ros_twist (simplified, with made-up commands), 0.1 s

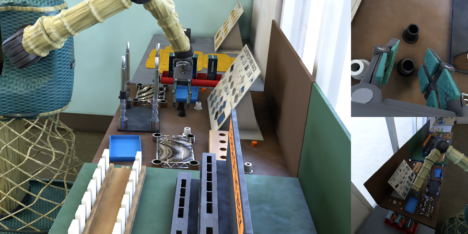R 681 -74 39, 2 -65 -76, -100 -4 0, 45. Base. Camera 747 -2013 753, -4 93 -38, 100 6 5

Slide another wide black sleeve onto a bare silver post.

twist: {linear: {x: -0.001, y: -0.001, z: 0.003}, angular: {x: 0.00, y: 0.00, z: 0.00}}
gripper: {position: 0.019}
cmd_vel: {linear: {x: 0.000, y: 0.000}, angular: {z: 0.00}}
